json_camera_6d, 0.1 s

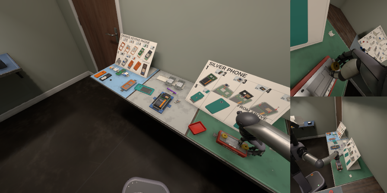R 495 247 513, 0 68 73, 83 40 -38, 31, tips 12 18 104, 18 62 106, 3 61 105, -11 58 102. Base. Camera 586, 0 -68 -73
{"arm": {"position": [0.495, 0.247, 0.513], "rotation": [0.551, -0.613, 0.566, 0.834, 0.402, -0.377], "gripper": 0.031, "thumb": [0.012, 0.018, 0.104], "index": [0.018, 0.062, 0.106], "middle": [0.003, 0.061, 0.105], "ring": [-0.011, 0.058, 0.102]}, "base": [0.000, 0.000, 0.000]}

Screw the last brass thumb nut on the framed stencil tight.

{"arm": {"position": [0.495, 0.248, 0.513], "rotation": [0.551, -0.613, 0.566, 0.834, 0.402, -0.377], "gripper": 0.032, "thumb": [0.013, 0.017, 0.104], "index": [0.018, 0.063, 0.105], "middle": [0.004, 0.061, 0.105], "ring": [-0.011, 0.062, 0.102]}, "base": [0.000, 0.000, -0.001]}
